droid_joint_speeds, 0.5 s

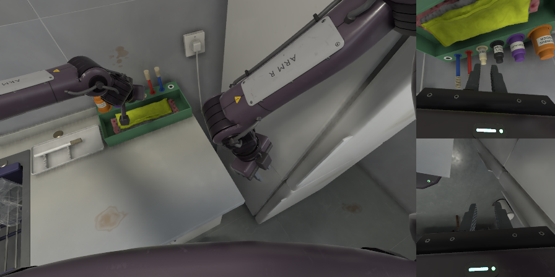R joints 121 3 -139 116 -64 21 -41, 362 -171 128, -8 -47 -88, 75 -61 26, 32. L joints 87 46 -104 90 -43 -37 119, 678 244 154, 70 12 -71, 0 99 16, 19. Torso joints 759. Base. Camera 127 -1 658, 56 -3 -83, -5 -100 0

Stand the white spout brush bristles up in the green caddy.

[-0.01, 0.00, -0.01, -0.01, 0.00, -0.01, 0.00, 0.71, 0.18, 0.26, -0.09, -0.01, -0.39, 0.42, -0.52, 0.80, 0.004, 0.000, 0.000, 0.000]
